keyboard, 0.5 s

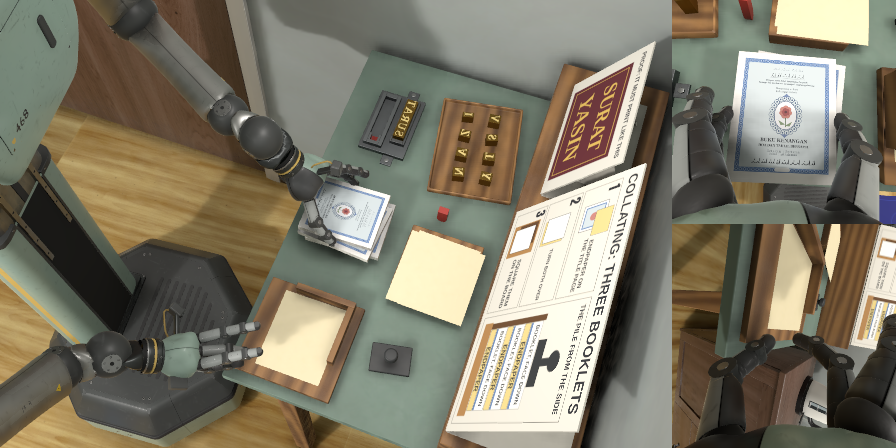R -222 1360 408, 85 51 11, 50 -86 7, 19, tips 0 -19 145, 23 102 129, 0 18 146, -23 103 129. L -38 1355 704, 58 78 -21, -34 0 -94, 115, tips 0 68 145, 23 -83 143, 0 -64 147, -23 -83 143. Base. Camera 1413, -3 90 44, 100 4 0

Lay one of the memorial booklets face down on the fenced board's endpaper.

R> d2 r34 w2 q2 thumb 0 -2 0 middle 0 2 0 L> r21 x15
